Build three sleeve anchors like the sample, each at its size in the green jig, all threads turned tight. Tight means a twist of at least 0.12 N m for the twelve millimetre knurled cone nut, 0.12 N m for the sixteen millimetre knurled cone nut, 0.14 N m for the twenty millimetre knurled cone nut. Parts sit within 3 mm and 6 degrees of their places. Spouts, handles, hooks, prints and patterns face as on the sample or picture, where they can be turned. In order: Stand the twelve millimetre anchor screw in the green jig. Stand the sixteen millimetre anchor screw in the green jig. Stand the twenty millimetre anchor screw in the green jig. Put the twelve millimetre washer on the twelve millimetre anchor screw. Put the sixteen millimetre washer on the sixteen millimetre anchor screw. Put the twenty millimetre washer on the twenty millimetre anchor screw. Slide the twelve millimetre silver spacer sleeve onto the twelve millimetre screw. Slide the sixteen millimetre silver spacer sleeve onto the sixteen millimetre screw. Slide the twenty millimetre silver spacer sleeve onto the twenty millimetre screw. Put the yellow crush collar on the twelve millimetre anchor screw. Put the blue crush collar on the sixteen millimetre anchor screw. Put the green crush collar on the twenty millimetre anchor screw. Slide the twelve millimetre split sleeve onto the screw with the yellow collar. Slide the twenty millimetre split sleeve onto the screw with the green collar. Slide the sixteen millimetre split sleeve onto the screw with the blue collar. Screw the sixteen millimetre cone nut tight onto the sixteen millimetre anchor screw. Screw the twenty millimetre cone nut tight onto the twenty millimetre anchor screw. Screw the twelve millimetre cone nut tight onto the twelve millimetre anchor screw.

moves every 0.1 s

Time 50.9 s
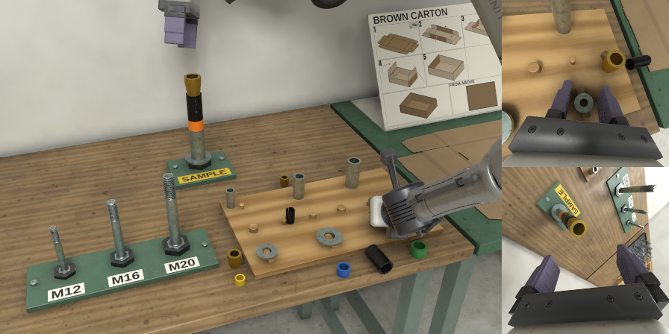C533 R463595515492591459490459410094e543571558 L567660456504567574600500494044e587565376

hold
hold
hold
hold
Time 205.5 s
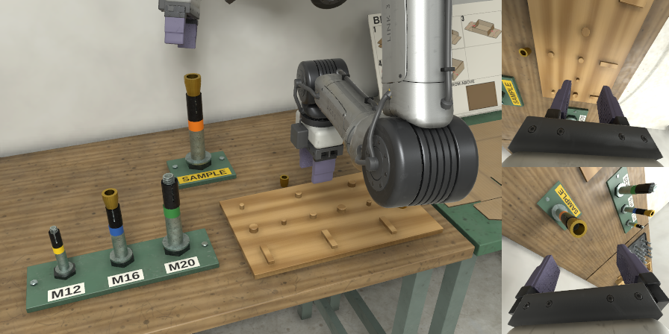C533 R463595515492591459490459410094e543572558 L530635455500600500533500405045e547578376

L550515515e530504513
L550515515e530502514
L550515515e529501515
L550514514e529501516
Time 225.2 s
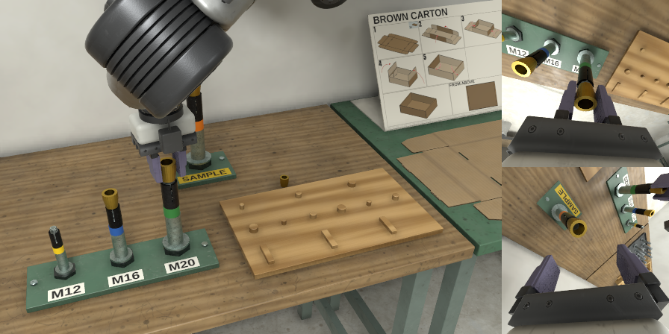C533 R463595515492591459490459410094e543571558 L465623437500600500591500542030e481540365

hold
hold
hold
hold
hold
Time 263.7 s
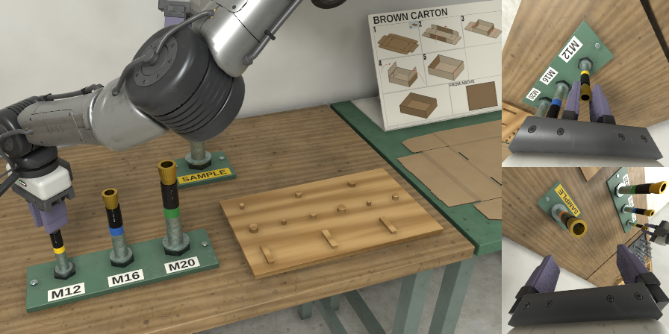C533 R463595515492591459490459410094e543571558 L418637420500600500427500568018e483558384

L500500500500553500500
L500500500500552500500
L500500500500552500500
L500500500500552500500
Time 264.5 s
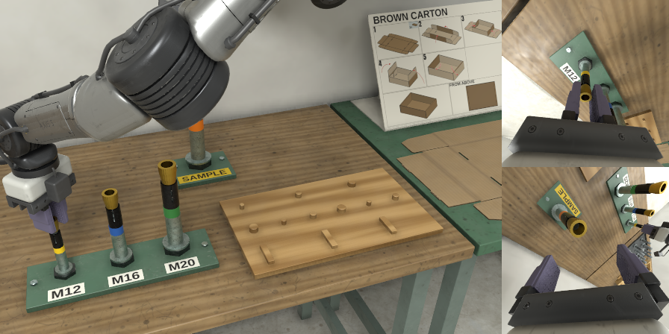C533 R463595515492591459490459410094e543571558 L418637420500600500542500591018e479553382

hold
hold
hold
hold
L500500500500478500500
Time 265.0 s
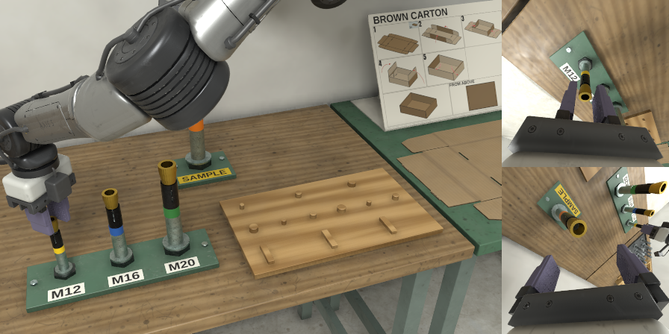C533 R463595515492591459490459410094e543571558 L418637420500600500542500591028e479553382

L500500500500457500500
L501500500500449500500
L500500500500448500500
L500500501500447500500
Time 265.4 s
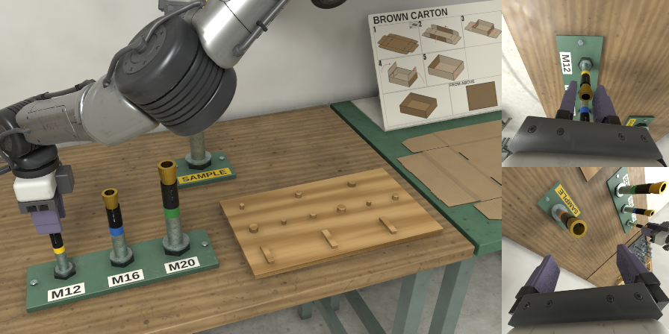C533 R463595515492591459490459410094e543571558 L418637420500600500483500599028e481556383

L500501500500447500500
L500500500500448500500
L500500500500448500500
L500500501500448500500
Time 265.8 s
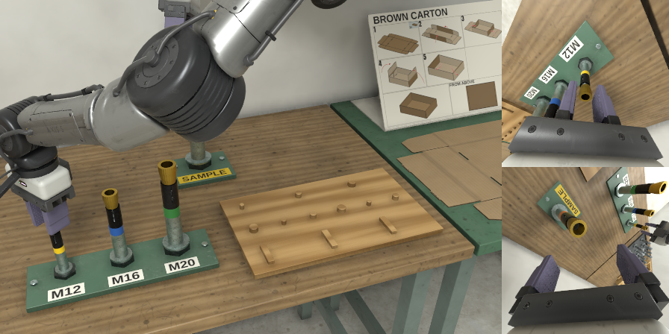C533 R463595515492591459490459410094e543571558 L418637420500600500418500558028e484559385

L500500500500448500500
L500500499500448500500
L500500500500447500500
L500500500500447500500e504506504
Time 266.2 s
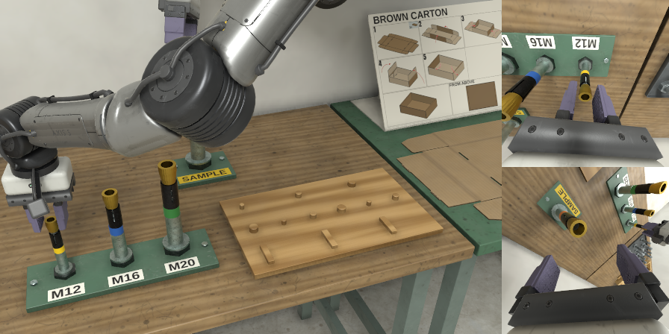C533 R463595515492591459490459410094e543571558 L418637420500600500404500473028e487563387

L500501501500448500500
L500500500500448500500
L500500500500448500500
L500500500500448500500
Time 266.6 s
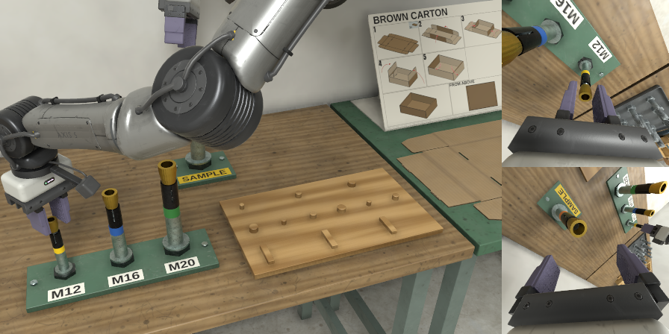C533 R463595515492591459490459410094e543572558 L418637420500600500442500418028e489566389

L500500500500448500500
L500500500500448500500
L500500500500448500500
L500500500500448500500
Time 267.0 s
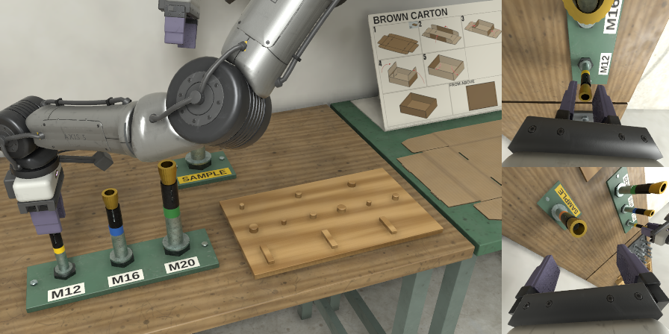C533 R463595515492591459490459410094e543572558 L418637420500600500516500401028e492570394

L500500500500447500500
L500500500500447500500
L500501500500448500500
L501500500500448500500
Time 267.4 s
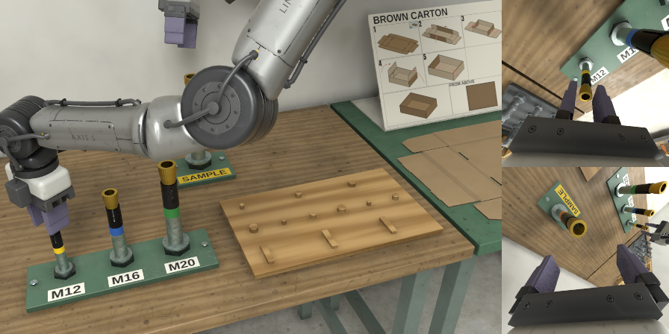C533 R463595515492591459490459410094e543572558 L418637420500600500587500450028e495573400

L501500500500448500500
L500500500500448500500
L499500501499452500500e502503515
L499500501499470500500
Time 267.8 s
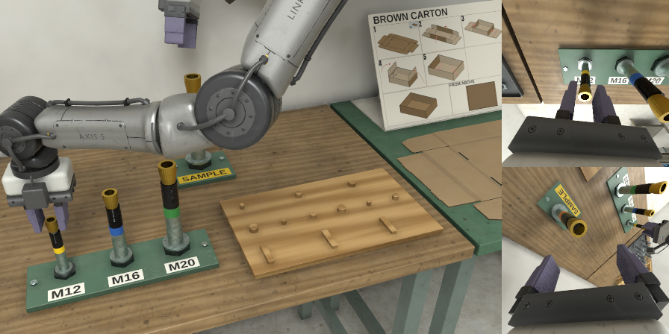C533 R463595515492591459490459410094e543571558 L418637421500600500597500524028e497576408

L500500500500489500500
hold
L500500500500500500482
hold
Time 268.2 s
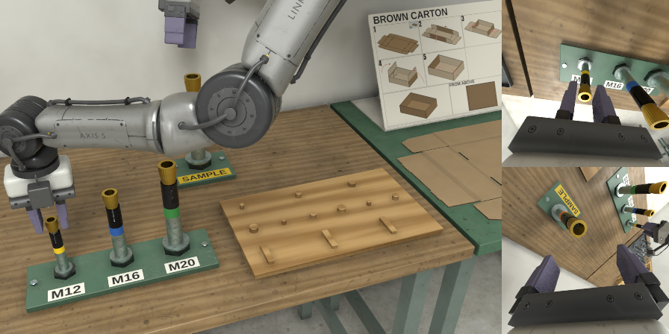C533 R463595515492591459490459410094e543571558 L418637420500600500594500533028e497576408

hold
hold
hold
hold
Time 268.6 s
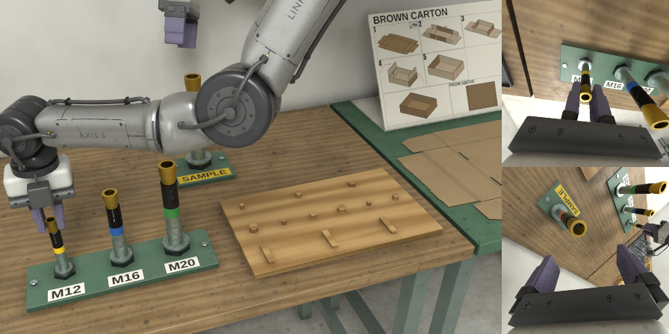C533 R463595515492591459490459410094e543571558 L418637421500600500594500533018e497576408

L500500500500504500500
L500500500500522500500
L500500500500541500500
L500500499500551500500
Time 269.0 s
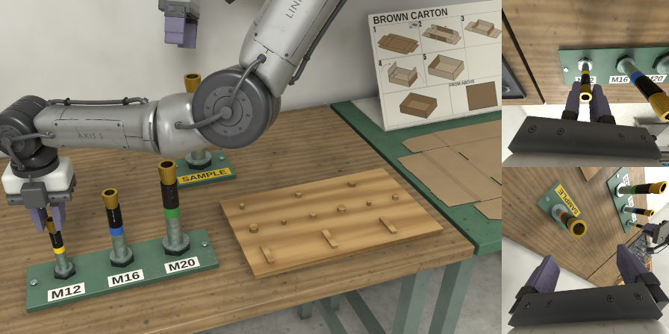C533 R463595515492591459490459410094e543571558 L418637421500600500600500502018e496575405

L500500499500552500500
L500500500500552500500
L500500500500552500500
L500500500500553500500
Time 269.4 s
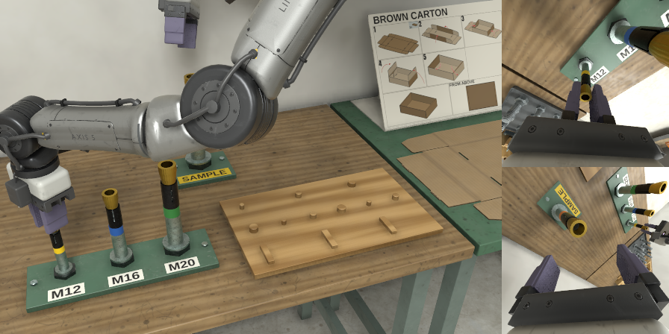C533 R463595515492591459490459410094e543571558 L418637420500600500572500431018e494572399

L500500500500552500500
L500500500500552500500
L500500500500552500500
L500500500500552500500
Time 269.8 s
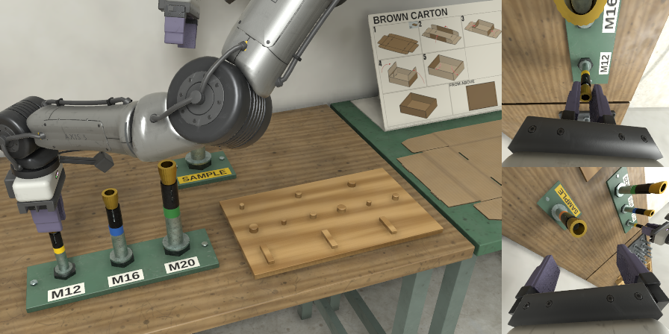C533 R463595515492591459490459410094e543571558 L418637420500600500512500401018e492569393

L500500500500553500500
L500500500500552500500
L500500500500552500500
L500500500500553500500
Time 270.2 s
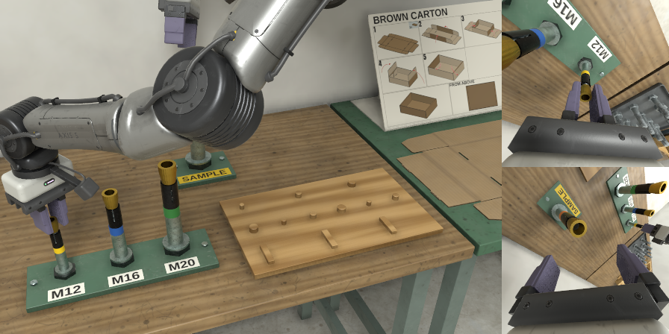C533 R463595515492591459490459410094e543571558 L418637420500600500432500427018e489565389

L500500500500553500500
L500500500500552500500
L500500500500552500500
L500500500500552500500
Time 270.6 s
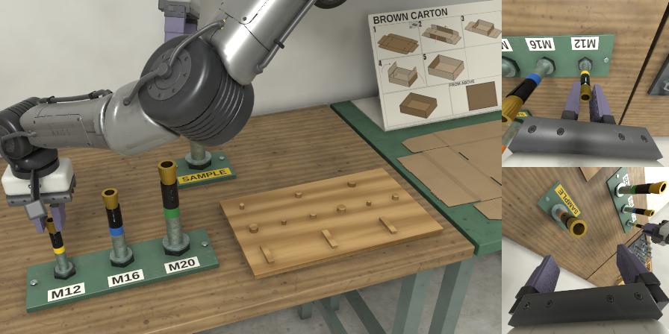C533 R463595515492591459490459410094e543571558 L418637420500600500401500487018e486561386

L500500500500552500500
L500500501500552500500
L500500501500553500500
L500500500500553500500
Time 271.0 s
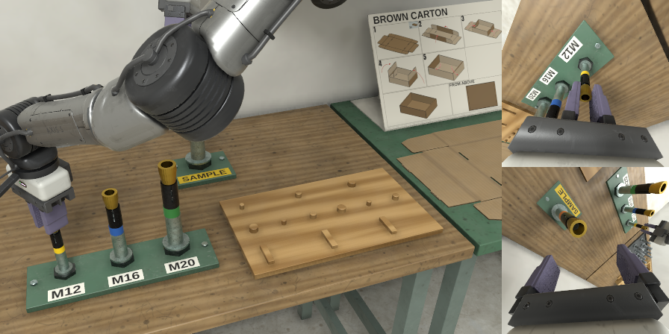C533 R463595515492591459490459410094e543571558 L418637420500600500427500568018e483558384

L500500500500553500500
L500500500500552500500
L500500500500552500500
L500500500500552500500
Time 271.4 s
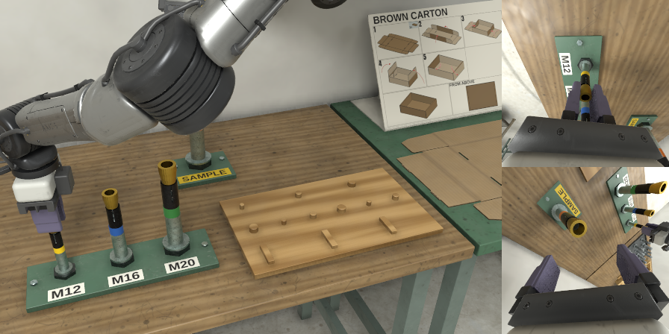C533 R463595515492591459490459410094e543571558 L418637420500600500496500600018e481555383

L500500500500549500510
L500500500500531500500
hold
hold
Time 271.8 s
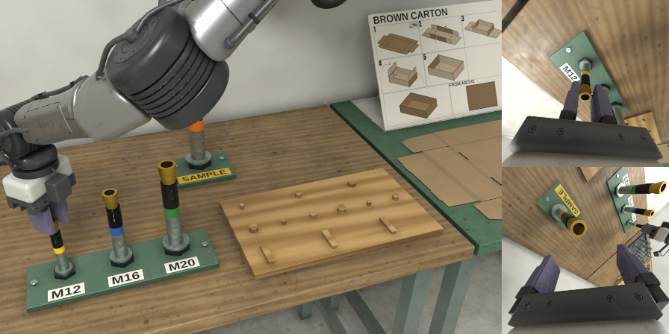C533 R463595515492591459490459410094e543571558 L418638420500600500542500591026e479553383

L500500500500500500500
hold
hold
hold
L500500500500478500500
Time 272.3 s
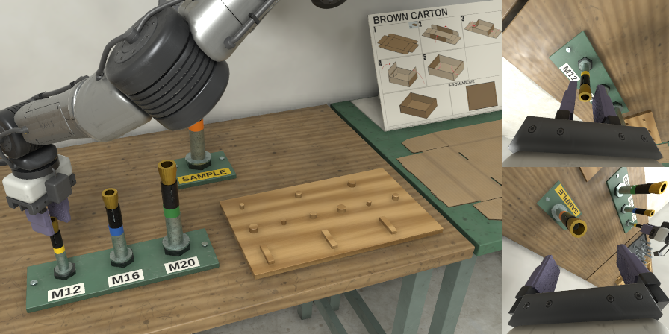C533 R463595515492591459490459410094e543571558 L418638420500600500542500591028e479553383

L500500500500456500500
L500500500500448500500
L500500500500448500500
L500500501500448500500
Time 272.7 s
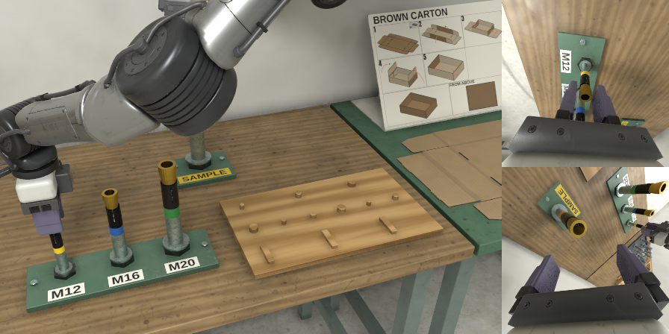C533 R463595515492591459490459410094e543571558 L418637420500600500464500593028e481556383

L501500500500448500500
L500500500500448500500
L500500500500448500500
L500501500500447500500e504505503
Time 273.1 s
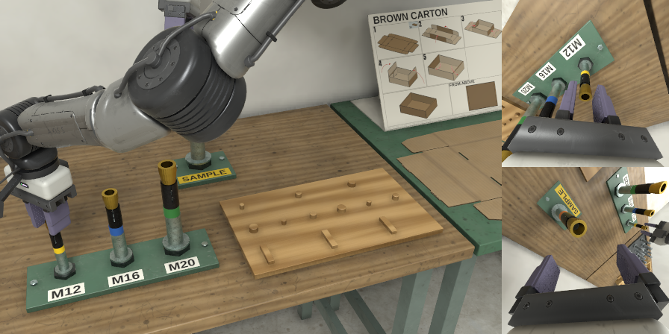C533 R463595515492591459490459410094e543571558 L418637421500600500409500541028e484559385

L500500500500447500500
L500500500500448500500
L500500500500448500500
L500500500499448500500
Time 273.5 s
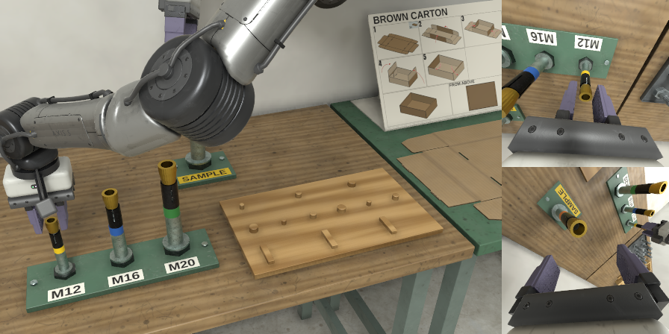C533 R463595515492591459490459410094e543571558 L418637420500600500407500464028e486562386

L500500500500448500500
L500501501500448500500
L500500500500448500500
L500500500500447500500
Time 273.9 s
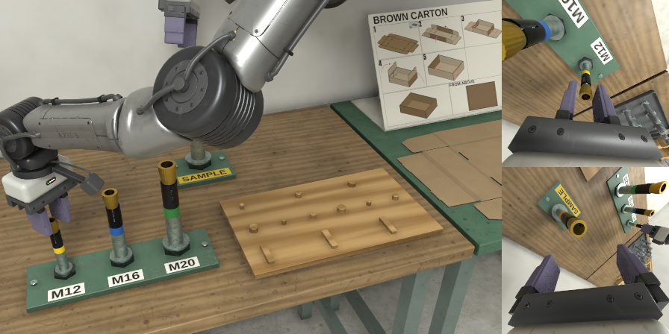C533 R463595515492591459490459410094e543571558 L418637420500600500459500409028e489565390

L500500499500447500500
L500500500500448500500
L500500500500448500500
L500500500500448500500
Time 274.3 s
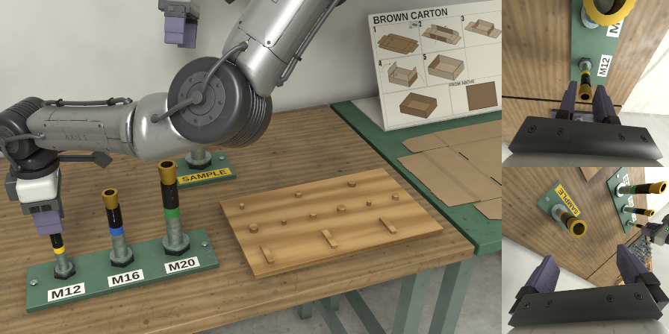C533 R463595515492591459490459410094e543571558 L418637420500600500535500406028e492569394

L500500500500448500500
L500500500500448500500
L500500500500448500500
L500500501500448500500
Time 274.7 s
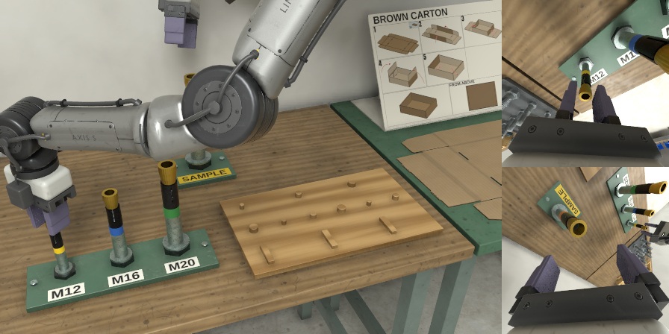C533 R463595515492591459490459410094e543571558 L418637420500600500591500458028e495573400

L500501501500448500500
L500501500500448500500e505506514
L500500500500451500500
L500499499499469500500
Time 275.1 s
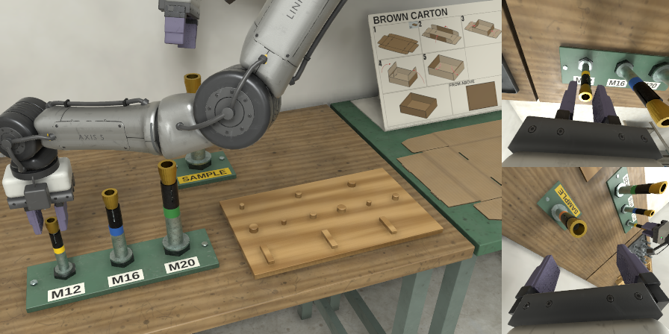C533 R463595515492591459490459410094e543572558 L418638420500600500596500529028e497576407

hold
L500500500500499500500
L500500500500500500482
hold
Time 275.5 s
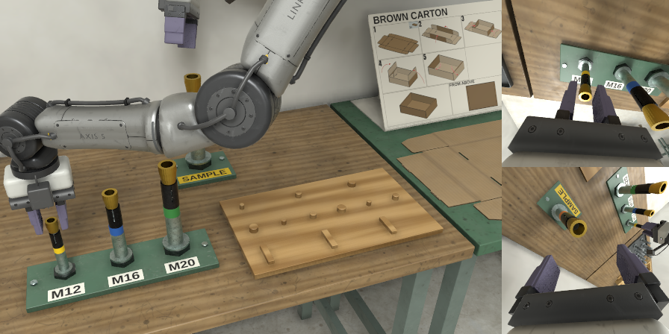C533 R463595515492591459490459410094e543571558 L418637420500600500594500533028e497576408

hold
hold
hold
hold
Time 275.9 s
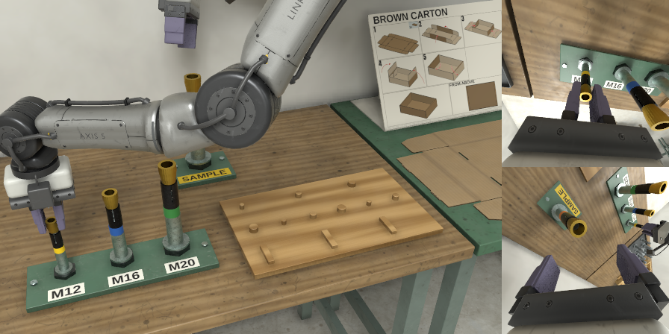C533 R463595515492591459490459410094e543572558 L418637420500600500594500533018e497576408

L500500500500504500500
L500500500500522500500
L500500500500541500500
L500500500500550500500
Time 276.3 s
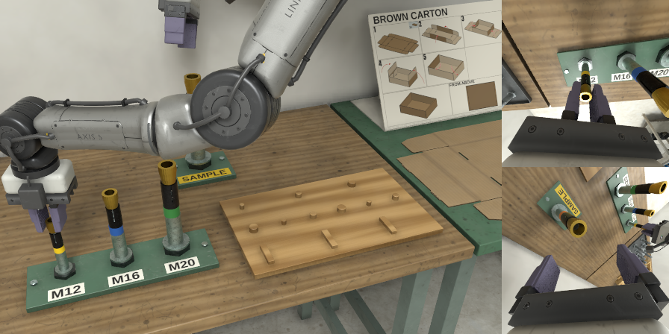C533 R463595515492591459490459410094e543572558 L418638420500600500600500492018e496575405

L500500500500552500500
L500500500500553500500
L500500500500552500500
L500500500500552500500
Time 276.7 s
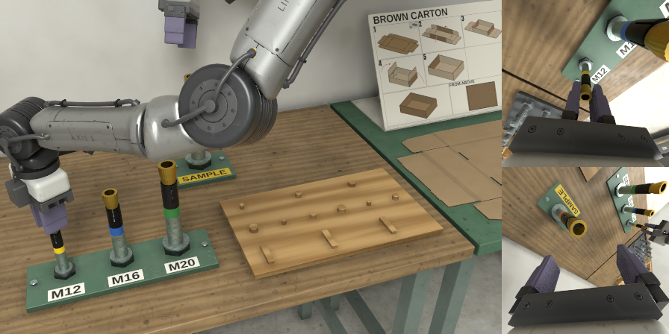C533 R463595515492591459490459410094e543572558 L418638420500600500566500424018e494572398

L500500500500553500500e492490484
L500500500500553500500
L500500500500552500500
L500500500500552500500
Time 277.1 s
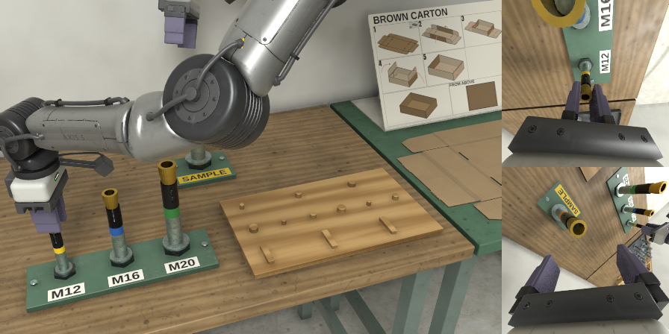C533 R463595515492591459490459410094e543571558 L418638420500600500493500400018e491568392

L500500500500552500500
L500500500500552500500
L500500500500552500500
L500500500500552500500
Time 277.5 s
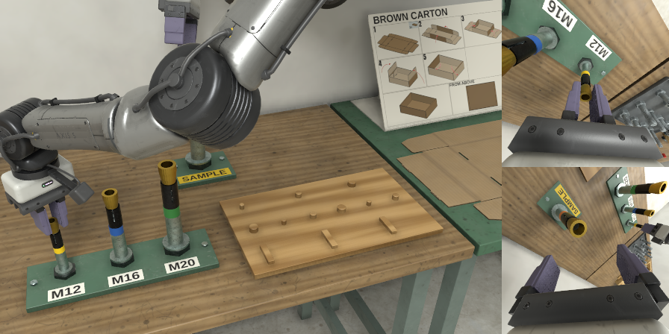C533 R463595515492591459490459410094e543571558 L418638420500600500431500427018e488564389

L500500500500552500500
L500500500499553500500
L500500500500553501500
L500500500500552500500
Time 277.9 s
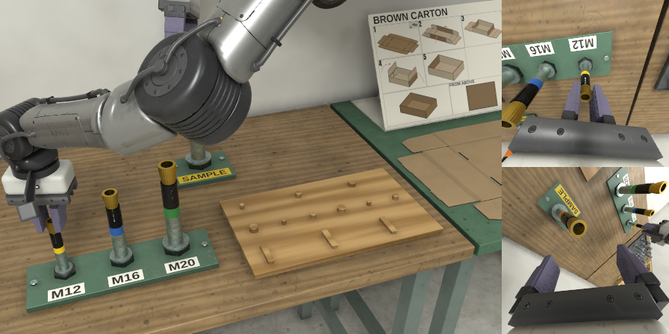C533 R463595515492591459490459410094e543571558 L418638420500600500400500507018e485561386

L500500500500552500500
L500500500500552500500
L500500500500552500500
L500500500500552500500
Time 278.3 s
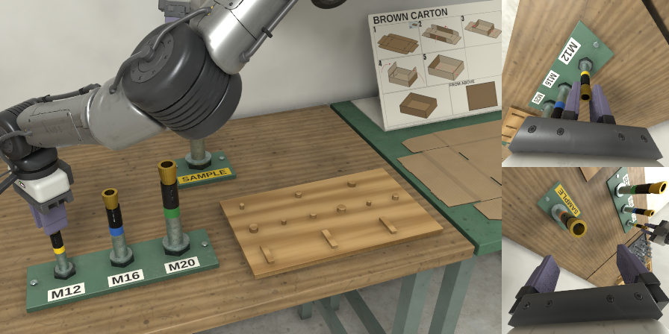C533 R463595515492591459490459410094e543571558 L418638420501600500434500575018e483558384

L500500500500553501500
L500500500500553501500
L500500500500552500500
L500500500500552500500
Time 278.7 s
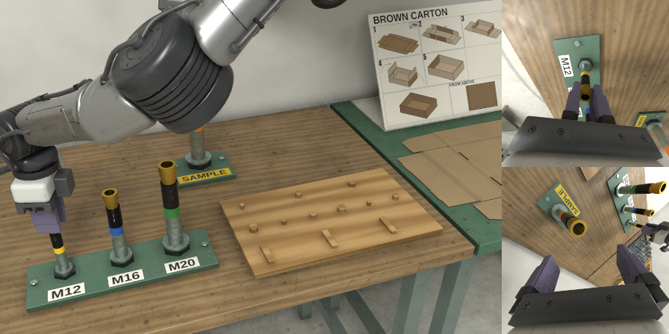C533 R463595515492591459490459410094e543571558 L418638420500600500506500600018e480555383

L500500500500549500510
L500500500500531500500
L500500500500511500500
hold
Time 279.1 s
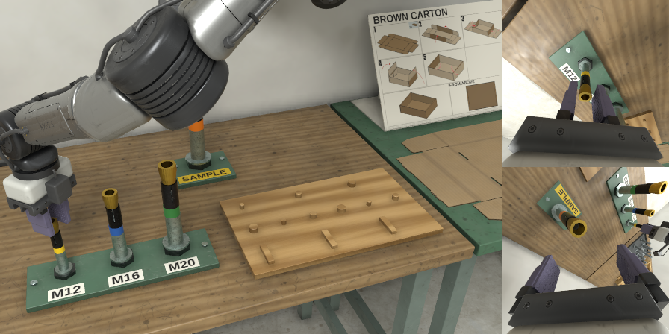C533 R463595515492591459490459410094e543571558 L418638420500600500542500591028e479553383

hold
hold
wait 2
L500500500500478500500
L500500500500457500500
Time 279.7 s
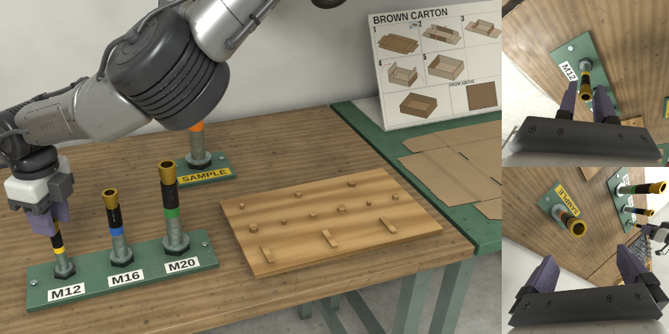C533 R463595515492591459490459410094e543571558 L418638420500600500521500598028e479553383

L500500501500449500500
L500500501500448500500
L500500500500447500500
L500500500500447500500
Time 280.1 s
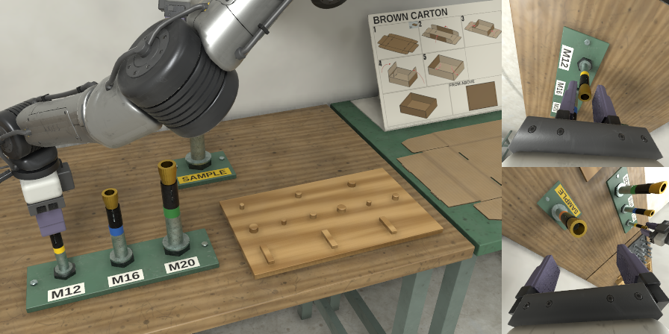C533 R463595515492591459490459410094e543571558 L418638421500600500455500589028e482556384

L501500500500448500500
L500500500500448500500
L500501500500448500500
L500501500500448500500
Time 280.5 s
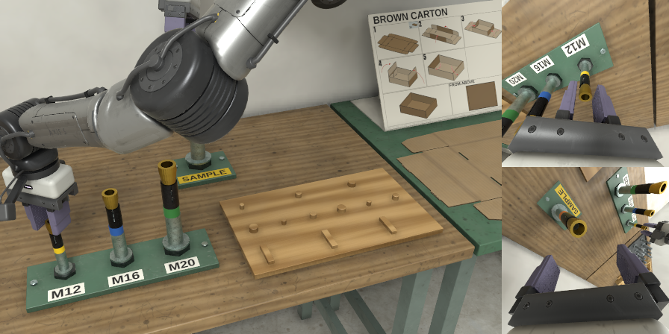C533 R463595515492591459490459410094e543571558 L418638420500600500402500522028e484560385

L500500500500448500500
L500500500500448500500
L500500500500447500500e504506504
L500500500500447500500
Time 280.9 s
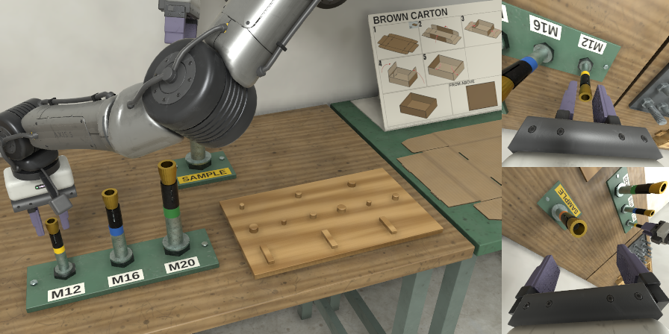C533 R463595515492591459490459410094e543571558 L418638420500600500415500447028e487563387

L500500500500448500500
L500500500500448500500
L500500500500448500500
L500500500500448500500
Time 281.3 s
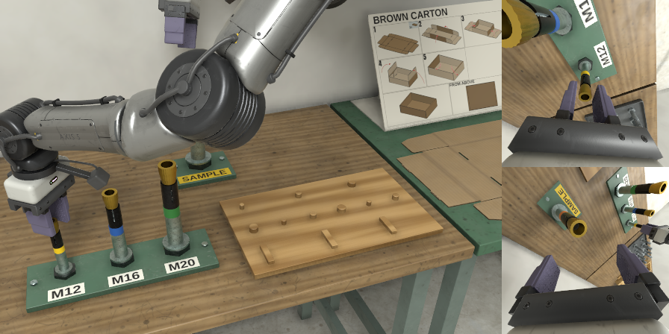C533 R463595515492591459490459410094e543572558 L418638420500600500477500403028e490566390

L500500501500447500500
L500500500500447500500
L500501500500448500500
L500500500500448500500
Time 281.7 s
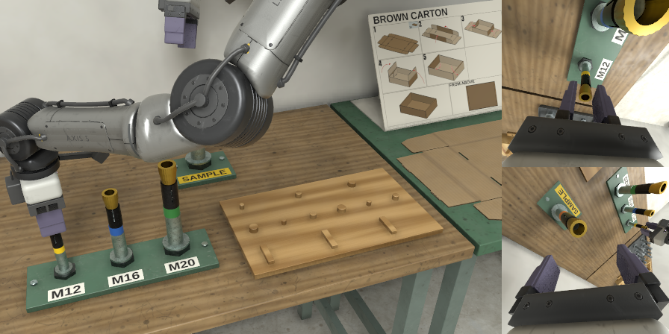C533 R463595515492591459490459410094e543572558 L418638420500600500544500410028e492570395

L500500500500448500500
L500500500500448500500
L500500500500448500500
L501500500500448500500
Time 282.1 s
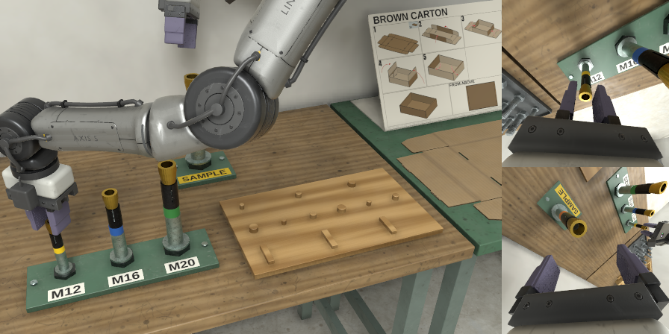C533 R463595515492591459490459410094e543572558 L418638420500600500597500477028e495574402

L500500500500448500500e505505514
L500500500500452500500
L500500500499469500500
hold
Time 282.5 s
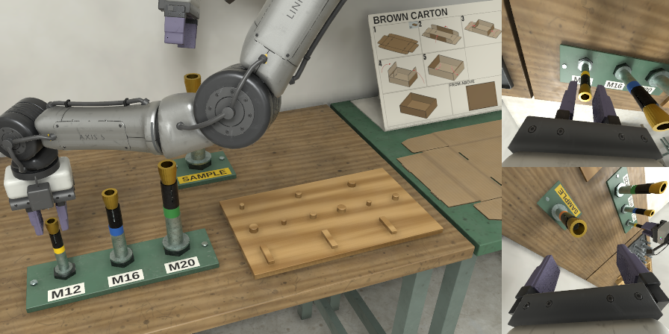C533 R463595515492591459490459410094e543571558 L418638420500600500595500532028e497576407

hold
L499499500500500500482
hold
L500500500
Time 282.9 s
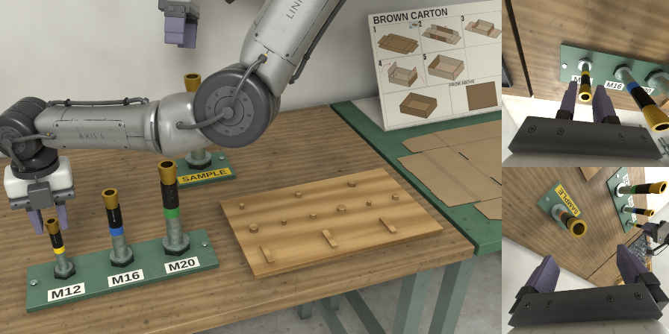C533 R463595515492591459490459410094e543571558 L418638421500600500594500533023e497576408

hold
hold
hold
L500500500500504500500
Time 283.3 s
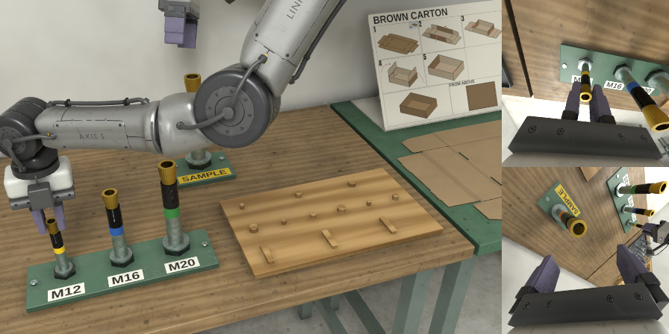C533 R463595515492591459490459410094e543571558 L418638420500600500595500533018e497576408

L500500500500522500500
L500500500500541500500
L500500500500551500500
L500500500500552500500
